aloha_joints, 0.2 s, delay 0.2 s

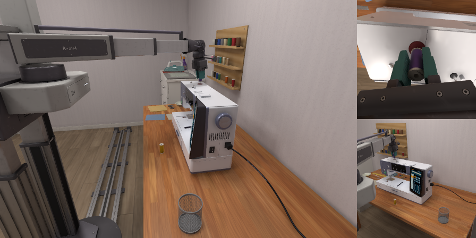R joints -29 191 191 -2 -82 13, 760 385 386, 13 4 -99, 27 -96 0, 22. Torso joints 838. Base. Camera 436 -775 585, 14 91 -38, 99 -15 0
[-0.504, 0.191, 0.191, -0.033, -1.436, 0.231, 0.23, 0.838, 0.000, 0.000, 0.000]

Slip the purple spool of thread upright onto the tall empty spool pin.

[-0.504, 0.191, 0.191, -0.033, -1.436, 0.231, 0.16, 0.825, 0.000, 0.000, 0.000]
